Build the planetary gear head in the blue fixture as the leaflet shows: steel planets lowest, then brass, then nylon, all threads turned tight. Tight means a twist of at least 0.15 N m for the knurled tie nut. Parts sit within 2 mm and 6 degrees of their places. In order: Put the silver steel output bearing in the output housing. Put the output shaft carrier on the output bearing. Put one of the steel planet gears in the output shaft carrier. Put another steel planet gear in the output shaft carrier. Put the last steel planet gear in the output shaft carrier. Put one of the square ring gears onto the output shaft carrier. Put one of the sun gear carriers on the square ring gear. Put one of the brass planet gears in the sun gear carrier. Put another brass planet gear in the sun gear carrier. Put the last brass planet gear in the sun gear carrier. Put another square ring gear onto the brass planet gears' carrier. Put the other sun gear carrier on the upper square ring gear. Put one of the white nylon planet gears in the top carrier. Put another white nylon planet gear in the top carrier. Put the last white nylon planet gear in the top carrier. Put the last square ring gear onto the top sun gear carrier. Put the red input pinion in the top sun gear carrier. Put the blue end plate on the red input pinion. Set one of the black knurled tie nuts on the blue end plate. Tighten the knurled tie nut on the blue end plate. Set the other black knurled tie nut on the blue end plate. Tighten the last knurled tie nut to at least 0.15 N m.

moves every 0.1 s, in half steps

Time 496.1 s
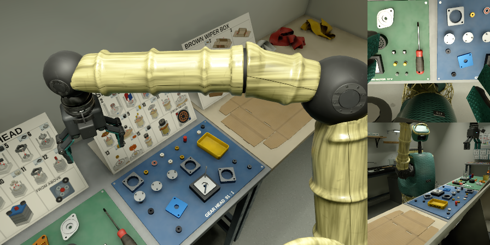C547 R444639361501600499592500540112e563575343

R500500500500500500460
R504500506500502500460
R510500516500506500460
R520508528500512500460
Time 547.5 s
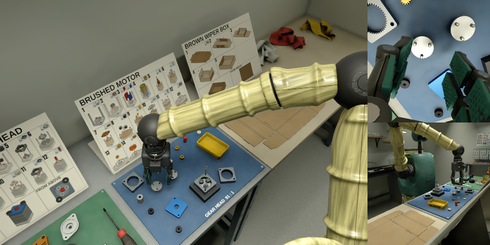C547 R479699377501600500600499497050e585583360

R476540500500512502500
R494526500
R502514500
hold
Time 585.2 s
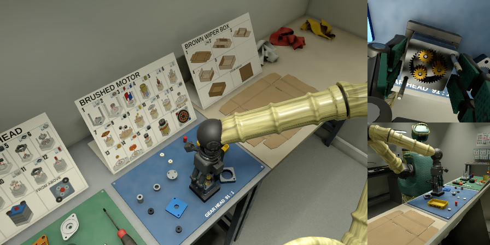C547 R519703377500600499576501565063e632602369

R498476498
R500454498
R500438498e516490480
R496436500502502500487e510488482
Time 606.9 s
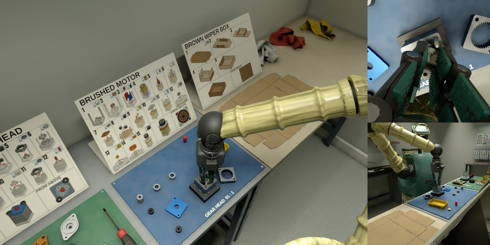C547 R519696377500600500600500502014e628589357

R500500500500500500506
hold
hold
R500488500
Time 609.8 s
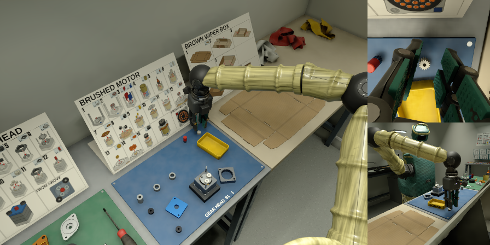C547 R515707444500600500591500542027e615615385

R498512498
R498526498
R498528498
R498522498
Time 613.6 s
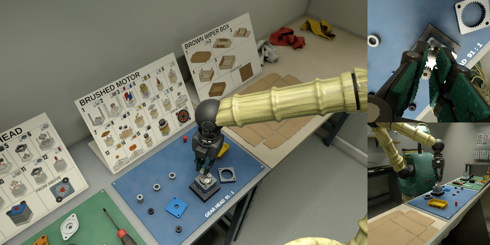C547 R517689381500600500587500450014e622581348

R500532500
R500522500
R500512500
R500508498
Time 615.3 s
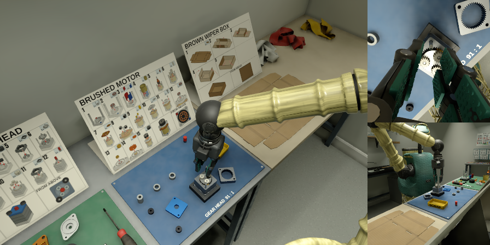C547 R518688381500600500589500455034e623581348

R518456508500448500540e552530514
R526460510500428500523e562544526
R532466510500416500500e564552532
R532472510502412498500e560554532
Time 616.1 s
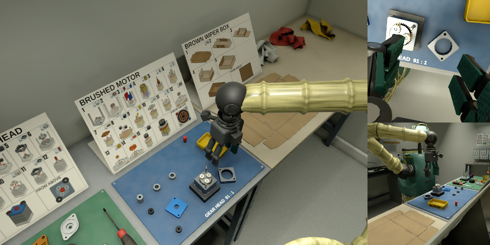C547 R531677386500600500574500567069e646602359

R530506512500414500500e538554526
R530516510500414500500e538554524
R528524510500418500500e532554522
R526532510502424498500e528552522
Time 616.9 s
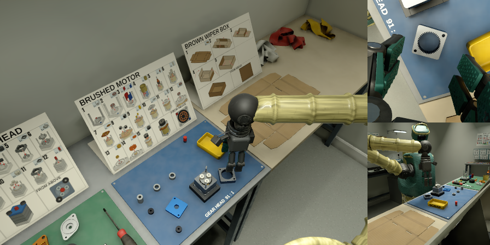C547 R540692389499600500491500600069e658622368

R500570500e498524518
R498568500e496526520
R498556500
R500540500500500500500
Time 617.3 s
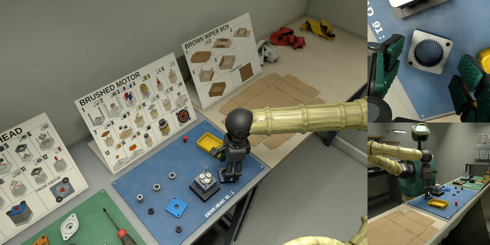C547 R540706389500600500491500600069e658627372

R500520498
hold
R498502500
hold
hold
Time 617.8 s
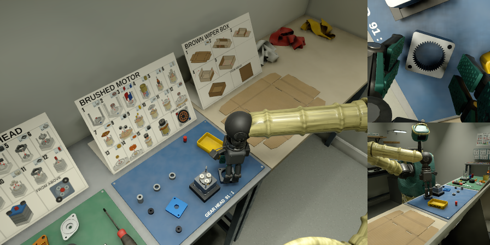C547 R540708389500600500491500600069e657627372

R498512500
R496524500
R496526500
R498518498
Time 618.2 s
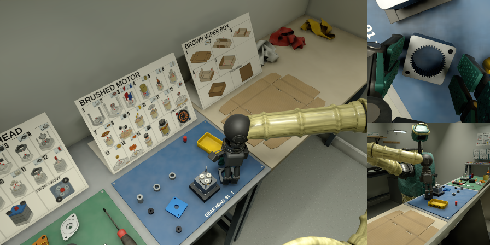C547 R539711389500600500491500600069e656628373

R498512498
R500510500
R500506500
hold
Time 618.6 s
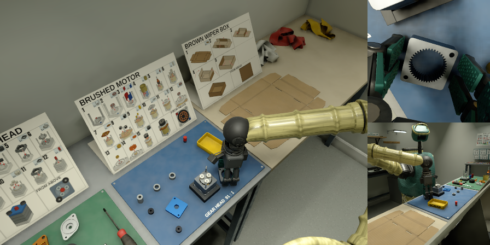C547 R539714389500600500491500600069e656628374

R498500498500500500481
hold
hold
hold
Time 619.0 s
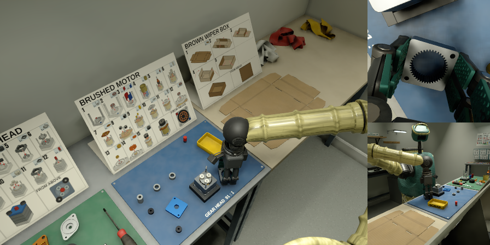C547 R539714389500600500491500600056e656628374

R500500500
hold
R500500500500500500493
R500500500500500500504
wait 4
R500474500e502500496
R500446498e508490488
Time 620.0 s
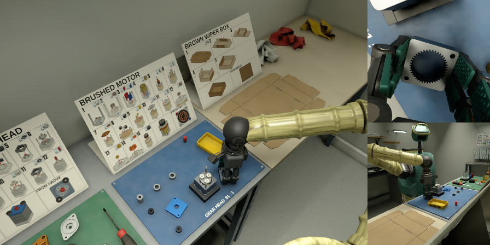C547 R539712389500600500491500600056e656628374

R500422498e508478480
R498410498e504474478
R498408500e502474478
R496414498500504500500e498470480
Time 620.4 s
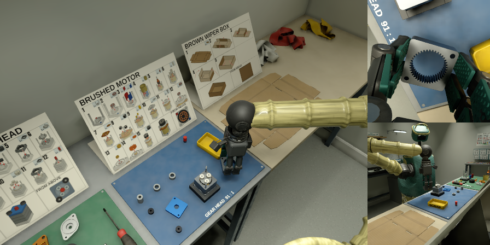C547 R539694389500600500491500600056e658624369

R482430490500522500500e484460484
R464446478500544500500e466448488
R446462468500566500500e446434486
R434472460500582500500e432422482
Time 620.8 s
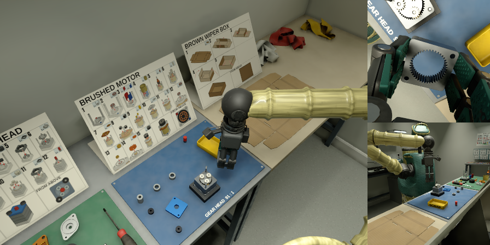C547 R533682385500600500521500598056e651613366

R434484458500584500500e430426481
R442492464498574500500
R458498474498556502500
R468498482500540502500
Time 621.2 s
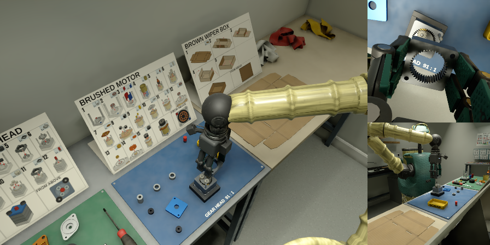C547 R521680378500600500569500573056e638598361

R484500490500522502500
hold
hold
hold
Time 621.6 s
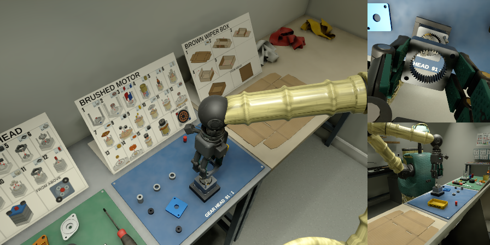C547 R519681377500600500575500566056e635596360

R498510500
R498524502e496508514
R500534502e494512516
R500534502
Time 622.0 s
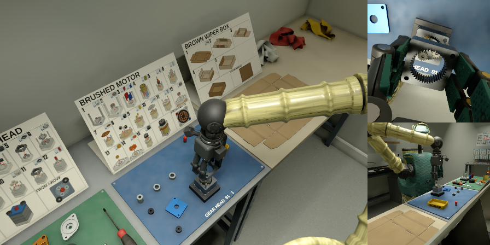C547 R519685377500600500575500566056e635597362

R500526500
R498518498
R500514498
R500514500
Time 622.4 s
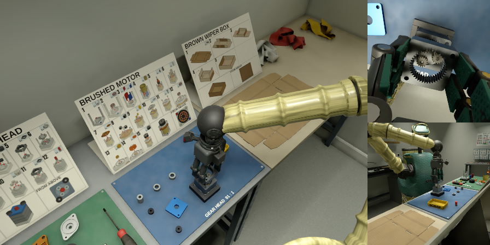C547 R519690377500600500575500566056e634598364

R500518500
R500524500
R500520498
R500514500e498508510
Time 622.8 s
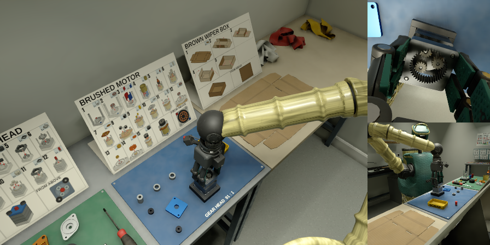C547 R519695377500600500575500566056e633599365

R500510500
R500512500
R498512500
R498510500
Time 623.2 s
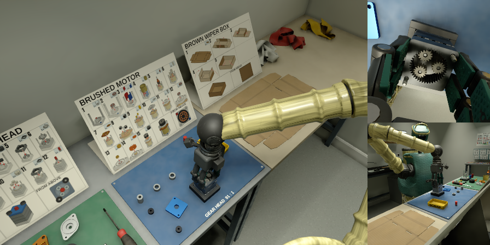C547 R519698377500600500575500566056e632600366

R500506500
hold
hold
R500500500500498500510
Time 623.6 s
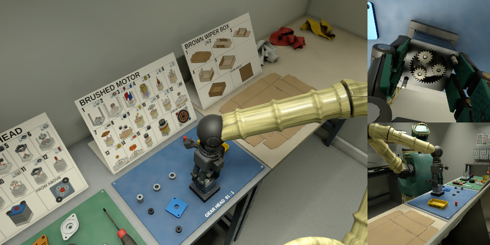C547 R519698377500600500575500566056e632600367

R500500500500498500507
hold
hold
R498496498
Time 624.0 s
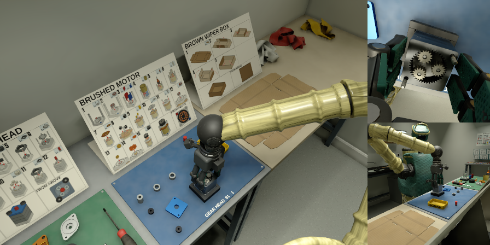C547 R519698377500600500575500567063e632600367

R498482498
R500466498
R500454498e510494486
R498452504500502500464e508494488
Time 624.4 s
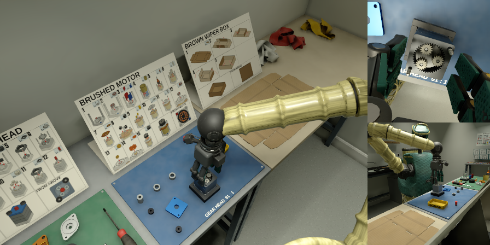C547 R519691377499600500575500566063e634599364

R492462522e498496496
R484472542e486498506
R476486566e474504518
R471498582e464510528
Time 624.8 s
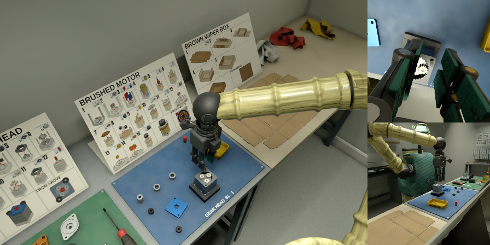C547 R515686388500600499575501566027e631599366

R469510588e458514534
R469520588e456518536
R469530590502502500500e454522540
R471540590e452526540
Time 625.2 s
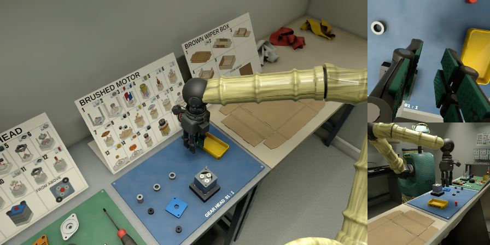C547 R508691407500600499576501565027e622603373

R469548590e450528542
R469550588e450532540
R471546582e452532538
R477540570e460530532
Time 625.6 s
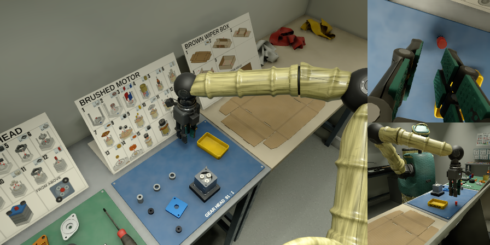C547 R502701425500600499576501565027e611609382

R480530554e468522524
R486520538502502500500e478516516
R492508520
hold
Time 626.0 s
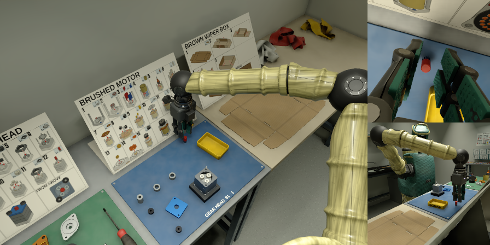C547 R499705432500600499576500565027e606613386

hold
hold
R500514500
R500526500
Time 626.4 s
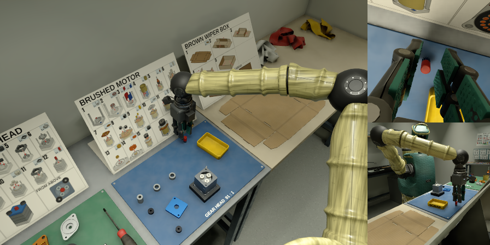C547 R500706432500600500576500565027e606613386

R500528500
R500522500
R500516498
R500510498
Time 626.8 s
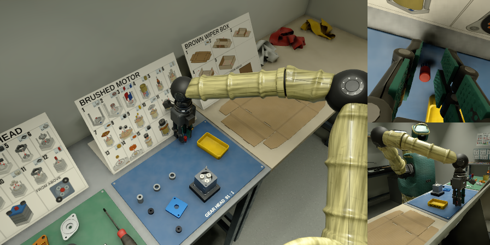C547 R500711432500600500576500565027e605615387

R500506500
hold
hold
R498498498500500500483
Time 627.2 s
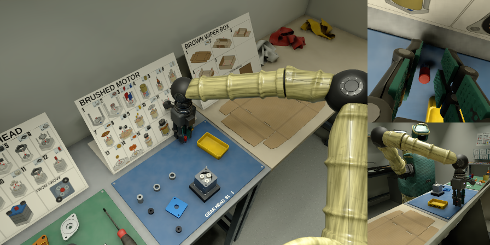C547 R500711432500600500576500565027e605615388

hold
hold
R500500500
hold
R500500500500500500496
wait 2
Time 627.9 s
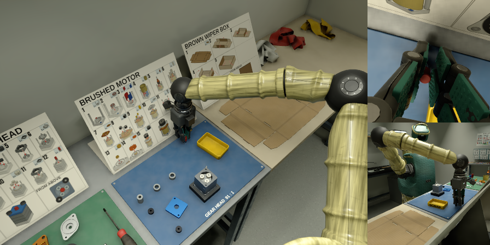C547 R500711432500600500576500565013e605615388

R500486500
R502472496e508492494
R508460478502508500500e518482484
R514454460500518500500
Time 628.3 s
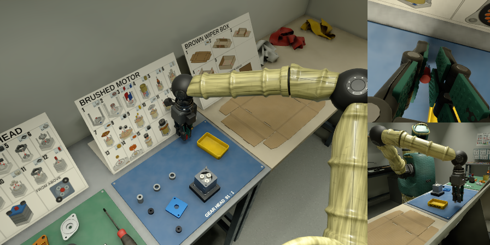C547 R501705429500600500579500561013e607613386

R522444438500526500500
R527442422500532500500e540450452
R531440414498536500500e546450446
R531442416498536500500e542452444
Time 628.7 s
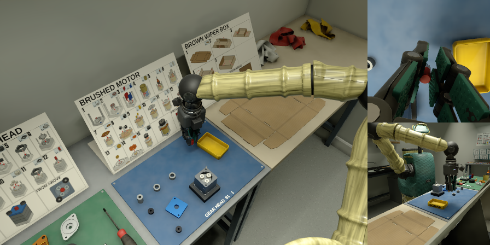C547 R507693413499600501591500541013e615602376

R529448416498536500500e540454442
R529454414498536500500e538456442
R531462414498536500500e536460442
R531472418498536498500e534466444
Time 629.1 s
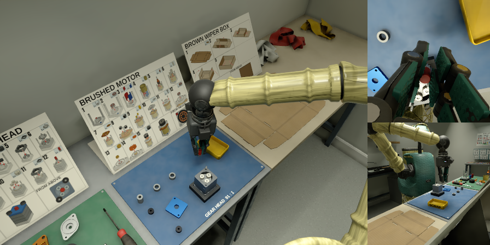C547 R514684395499600501599501515013e624593363

R527482424498534498500e528470450
R524488434498528500500e524474456
R518494448498522500500e518480466
R514498462498516500500e512488476
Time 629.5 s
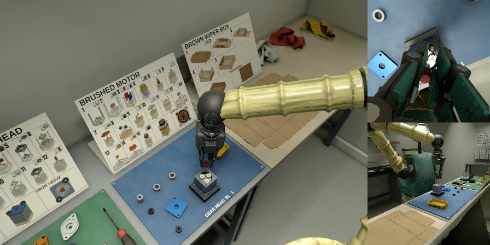C547 R519682382500600500600500496013e630587353

R506500482e506494488
R500500494500502500500e502498496
Re498500500
R500500500
R500502500
